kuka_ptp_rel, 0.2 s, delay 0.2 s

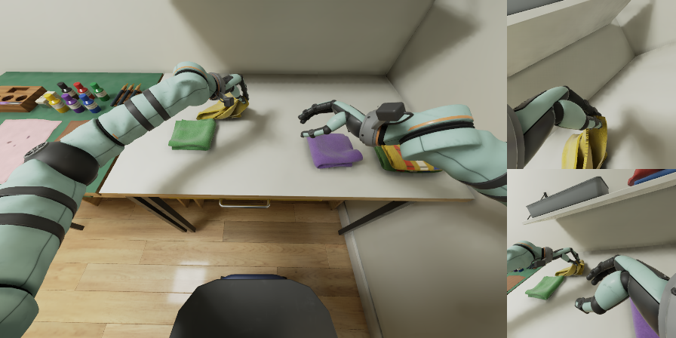R joints 48 73 -22 134 72 -53 113, 501 -114 962, 7 85 -52, 100 -8 0, 36, tips 13 15 104, 17 64 106, 3 64 105. L joints 80 42 -51 83 65 -48 51, 705 29 885, 23 -38 -89, -85 36 -38, 0, tips 11 -33 106, 19 -44 106, 7 -44 106. Torso joints 135. Base. Head 0 41. Camera 218 -1 1226, 54 0 -84, 0 -100 0

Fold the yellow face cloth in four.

R: GRIP(36.4)
L: PTP_REL {A1 1.34, A2 -1.27, A3 1.41, A4 -1.01, A5 0.27, A6 -0.86, A7 3.99}
